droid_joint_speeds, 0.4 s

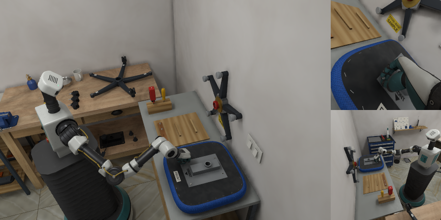R joints 29 55 87 55 -77 -3, 519 -543 87, 0 0 -100, 100 0 0, 3, tips 15 36 124, 24 54 126, 7 53 125, -10 41 60, -21 40 55. Torso joints 328. Base. Camera -69 -1362 1337, 40 66 -64, 82 -57 -7

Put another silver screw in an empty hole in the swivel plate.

[0.04, 0.01, 0.04, 0.01, -0.07, 0.03, 0.75, -0.002, -0.029, 0.002, 0.002, 0.031, 0.001, 0.000, 0.035, 0.001, 0.000, 0.000, 0.005, -0.001, 0.000, 0.004, 0.000, 0.000, 0.000, 0.000]
